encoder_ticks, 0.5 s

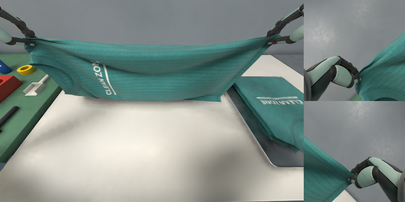R joints 54 82 12 129 83 -96 76, 557 -312 271, 61 0 -79, 79 1 61, 0, tips 15 35 103, 19 46 106, 5 44 104. L joints 54 82 13 130 83 -97 78, 553 309 271, 62 0 -79, -79 0 -62, 0, tips 15 -34 104, 19 -47 106, 5 -46 105. Torso joints 91. Base. Head 0 30. Camera 266 0 375, 63 0 -77, 0 -100 0
2662,2978,2188,3513,2988,959,2915,0,15,35,103,19,46,106,5,44,104,2658,2982,2193,3528,2988,950,2932,0,15,-34,104,19,-47,106,5,-46,105,91,0,0,2048,2047,2390

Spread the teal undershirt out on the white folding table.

2769,2974,2102,3446,2964,982,2881,0,17,63,88,16,26,95,4,35,99,2776,2984,2096,3456,2972,970,2901,0,17,-62,88,16,-26,95,4,-36,100,91,0,0,2048,2046,2390
